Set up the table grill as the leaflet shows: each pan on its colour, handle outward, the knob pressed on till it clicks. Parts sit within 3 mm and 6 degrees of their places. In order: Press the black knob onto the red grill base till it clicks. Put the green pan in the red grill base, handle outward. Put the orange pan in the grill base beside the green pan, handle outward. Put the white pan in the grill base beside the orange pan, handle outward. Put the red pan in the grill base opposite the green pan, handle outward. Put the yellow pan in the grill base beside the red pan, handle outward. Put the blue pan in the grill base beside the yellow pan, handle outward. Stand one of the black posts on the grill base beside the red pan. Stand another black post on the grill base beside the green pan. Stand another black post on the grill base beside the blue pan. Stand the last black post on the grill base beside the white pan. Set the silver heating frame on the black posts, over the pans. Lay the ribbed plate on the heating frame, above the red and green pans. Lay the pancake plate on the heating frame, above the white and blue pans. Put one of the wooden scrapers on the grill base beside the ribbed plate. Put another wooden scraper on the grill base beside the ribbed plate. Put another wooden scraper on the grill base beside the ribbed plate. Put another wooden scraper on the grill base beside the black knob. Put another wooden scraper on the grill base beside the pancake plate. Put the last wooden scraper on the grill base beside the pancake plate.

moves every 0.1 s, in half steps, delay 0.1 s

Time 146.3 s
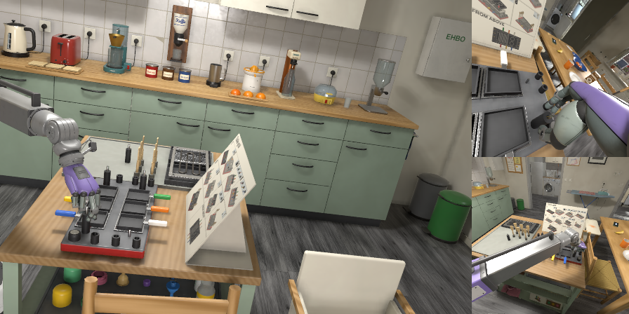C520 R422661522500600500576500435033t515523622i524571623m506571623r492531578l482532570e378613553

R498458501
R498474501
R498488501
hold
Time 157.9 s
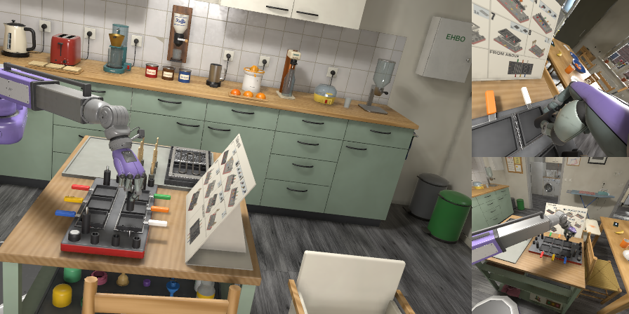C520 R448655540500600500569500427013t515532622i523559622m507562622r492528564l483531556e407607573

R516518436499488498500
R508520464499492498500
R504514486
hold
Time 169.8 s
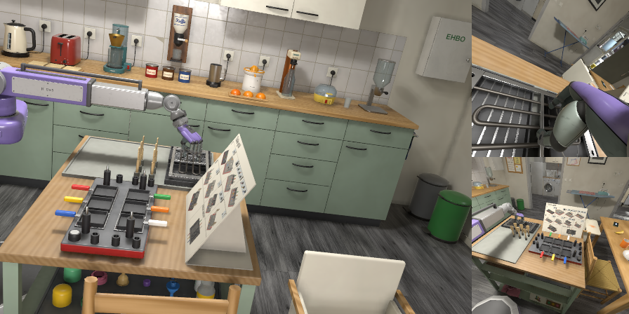C520 R480671680500600500593500463025t515517622i515578623m506536587r491532578l481532570e428621685

R499524498
R497524500
R497518500
R499512498
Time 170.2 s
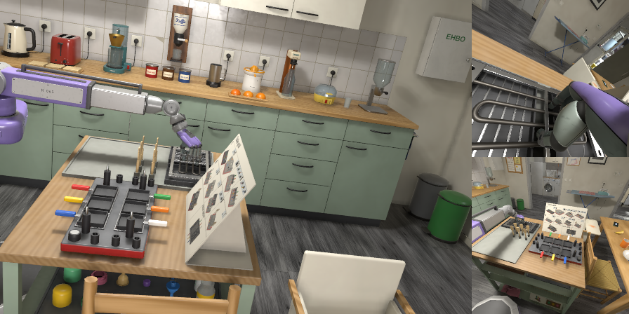C520 R480676680500600500593500463025t515517622i515578623m506536587r491532578l481532570e428625685

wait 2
Ri500498500
Rt500503500i500495500
hold
Rt500504500i500495500
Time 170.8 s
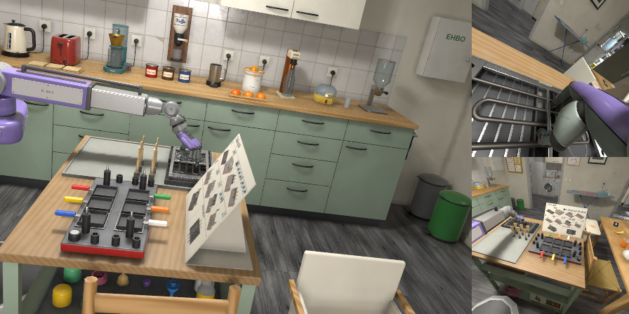C520 R480677680500600500593500463023t515518622i515576623m506536587r491532578l481532570e428626685

Rt500504500i500495500
Rt500504500i500495500
Rt500501500i500497500
Rt500507498i501491499m500500499r500499499l501500499
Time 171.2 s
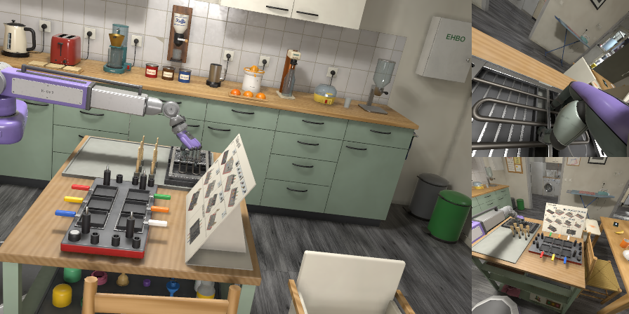C520 R480677680500600500593500463018t515521622i515572623m506536587r491532578l481532570e428626685

Rt501516495i502482496m500498496r501499496l501500497
Rt502525492i504473493l502499496
Rm500498496r500499496l502499496
Rt502525492m500498496r500499496l502500496
Rt502520494i502482496m501498496r500499496l502500496
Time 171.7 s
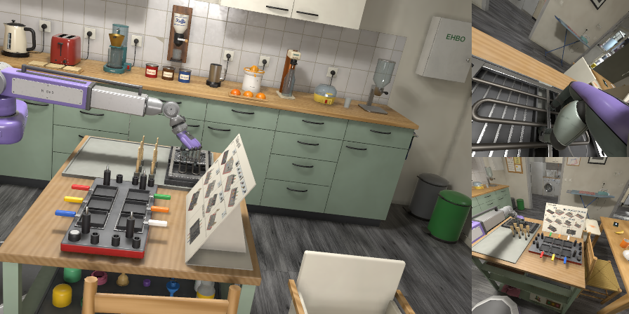C520 R480677680500600500593500463014t515522622i516568623m506534583r492531575l483531567e428626685

Rt501513497i500489498m501499496r500499496l501499496
Rt501511497i500491498m500499496r500499496l501499496
Rm500499496r500499496l500499496
Ri501489498m500499496r500499496
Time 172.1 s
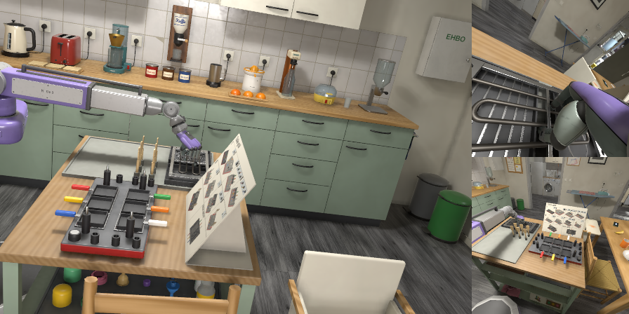C520 R480677680500600500593500463014t515522622i515569623m507533578r492529571l484530561e428626685

R497488500m500499496r500499496l500500498
R497474500m500499496r500500496l500501499
R499462498m500500497r500500496l500501499
R497452497m500500497
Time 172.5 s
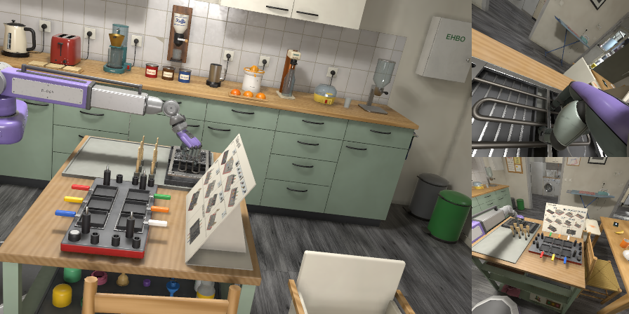C520 R480675680500600500593500463013t515522622i515569623m507532573r492528567l483530558e428624685

R495438491t501514497i502486498m500501498r500500497
R490426479t502517496i503483497m500501498
R483420459t502519495i503481496
R474422437t502522493i503478494
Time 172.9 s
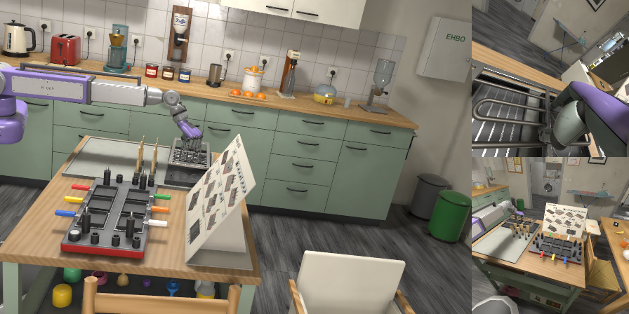C520 R479663678500600500593500463013t515522622i515569623m507532570r492528565l483531557e427614683

R467434420t502524492i503476494
R464448407t502525492
R463462403t502524492
R460474400t502524492
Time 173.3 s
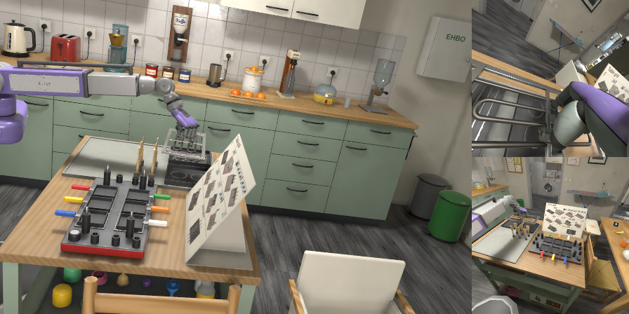C520 R473650662500600500593500463013t516523622i515568623m507533570r492528564l483531557e421603670

R457480399
R457484399
R459488398
R459490398
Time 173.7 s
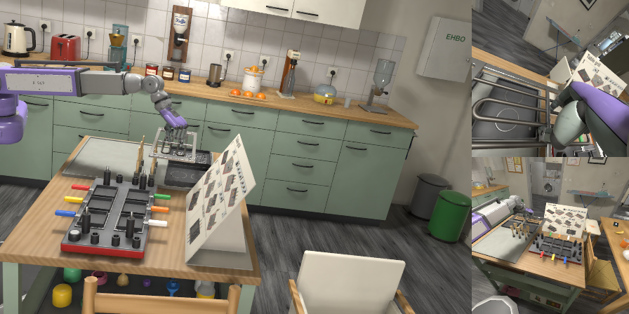C520 R465646641500600500593500463013t515523622i515568623m507533570r492528564l483531557e413600651

R457490397
R459490398500500500500
R459490398
R459490398
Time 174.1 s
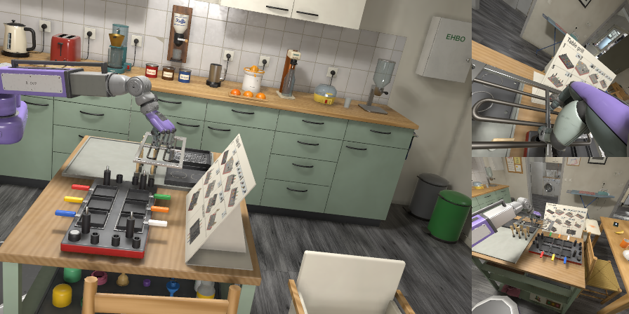C520 R456644618500600500593500463013t515523622i515568623m507533570r492528564l483531557e405599633

R459490398
R459490398
R457492397
R457496397
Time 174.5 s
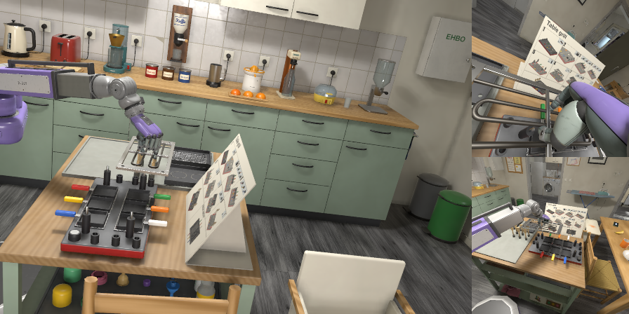C520 R448643597500600500593500463013t515523622i515568623m507533570r492528564l483531557e398597615

R459502398
R458506401
R461516407
R465530414
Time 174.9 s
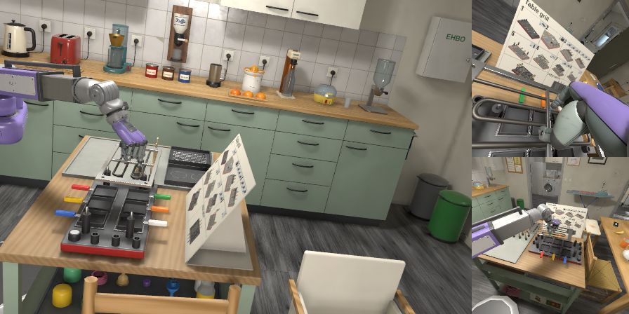C520 R439644574500600500593500463013t515523622i515568623m507533570r492528564l483531557e392598595

R474538440
R485540471
R495526494500500500500
hold
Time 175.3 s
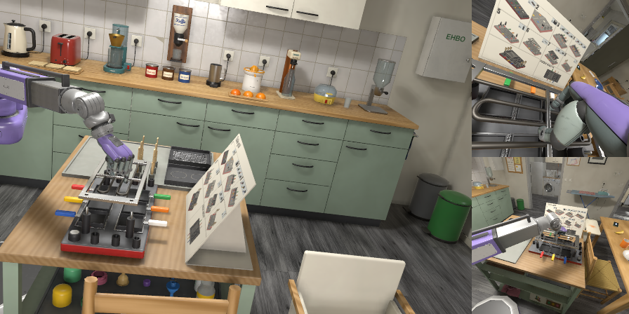C520 R434652561500600500593500463013t515523622i515568623m507533570r492528564l483531557e388605584

hold
hold
hold
hold
